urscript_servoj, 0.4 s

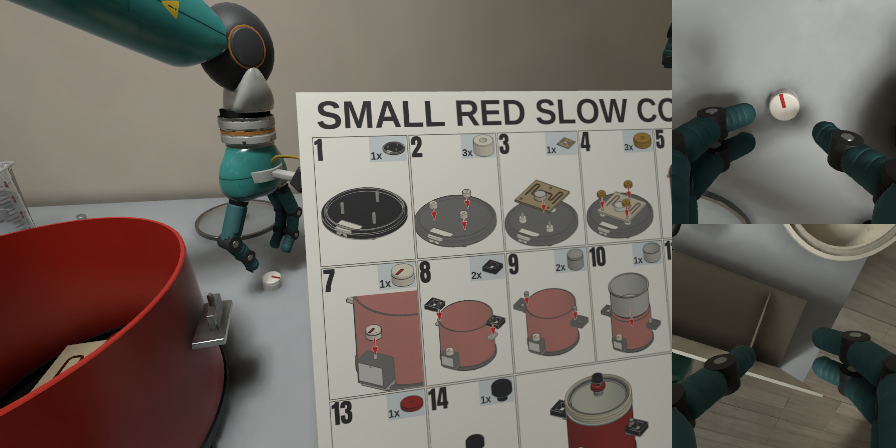R joints 88 88 -59 100 104 -100 102, 439 -375 301, 0 0 -100, 39 -92 0, 40, tips 0 -29 145, 12 27 147, -12 28 146. L joints 98 32 -96 76 -82 68 -156, 511 42 63, 0 0 -100, -78 62 0, 40, tips 0 29 145, 12 -28 147, -12 -28 147. Torso joints 474. Base. Head -8 29. Camera 198 -13 272, 87 -12 -48, -14 -99 0
servoj([1.5290, 1.5326, -1.0329, 1.7416, 1.8108, -1.7529, 1.7728]) # right
rq_move(175) # right
set_thumb([0.000, -0.029, 0.145]) # right
set_index([0.012, 0.027, 0.147]) # right
set_middle([-0.012, 0.028, 0.146]) # right
servoj([1.7163, 0.5579, -1.6821, 1.3302, -1.4333, 1.1860, -2.7220]) # left
rq_move(175) # left
set_thumb([0.000, 0.029, 0.145]) # left
set_index([0.012, -0.028, 0.147]) # left
set_middle([-0.012, -0.028, 0.147]) # left
set_torso([0.474])
set_base([0.000, 0.000, 0.0000])
set_head([-0.1378, 0.5047])

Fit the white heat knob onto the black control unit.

rq_move(174) # right
set_index([0.012, 0.028, 0.147]) # right
servoj([1.6601, 0.5250, -1.6986, 1.2980, -1.4692, 1.1381, -2.7414]) # left
set_thumb([0.000, 0.028, 0.145]) # left
set_base([0.000, 0.000, 0.0003])
